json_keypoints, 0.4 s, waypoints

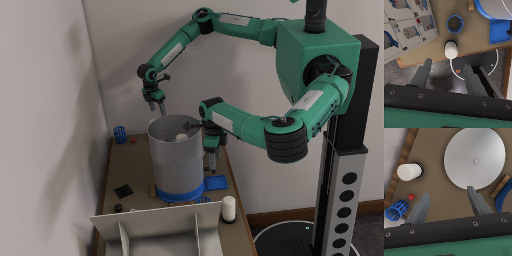R 664 -318 243, -13 -10 -99, -63 77 1, 68. L 465 229 308, 0 -1 -100, -38 -93 0, 58. Base. Camera 600 1412 1150, -5 -86 -51, -99 9 -6
{"right": {"points": [679.7, -306.5, 361.1, 691.6, -352.3, 242.4, 635.8, -284.0, 243.2]}, "left": {"points": [465.3, 229.9, 428.2, 450.7, 193.1, 308.4, 480.0, 265.5, 308.1]}, "base": [0.0, 0.0, 0.000]}

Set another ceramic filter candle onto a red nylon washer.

{"right": {"points": [720.1, -413.7, 257.7, 749.2, -454.7, 140.1, 669.3, -417.4, 140.4]}, "left": {"points": [464.5, 230.3, 428.4, 449.9, 193.5, 308.6, 479.2, 266.0, 308.3]}}
